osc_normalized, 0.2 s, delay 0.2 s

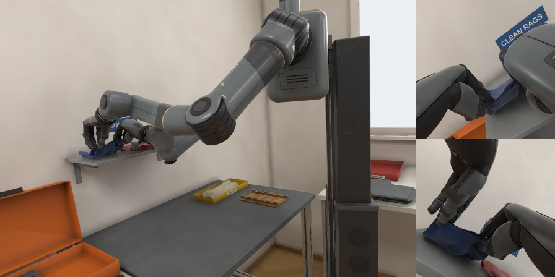R 680 37 386, 78 -34 -53, 47 -23 85, 0, tips 17 38 123, 24 55 126, 6 54 125, -13 48 121. L 712 115 385, 34 -23 -91, -82 41 -41, 0, tips 15 -37 124, 24 -51 125, 6 -52 125, -13 -48 121. Base. Camera 115 978 502, 23 -96 -13, -97 -22 -8

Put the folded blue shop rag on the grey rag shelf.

[-0.018, 0.008, -0.023, 0.000, 0.000, 0.000, 1.00, 0.000, 0.000, 0.000, 0.000, 0.000, 0.000, 0.000, 0.000, 0.000, 0.000, 0.000, 0.000, -0.019, 0.004, -0.024, 0.000, 0.000, 0.000, 1.00, 0.000, 0.000, 0.000, 0.000, 0.000, 0.000, 0.000, 0.000, 0.000, 0.000, 0.000, 0.000, 0.000, 0.000, 0.000]
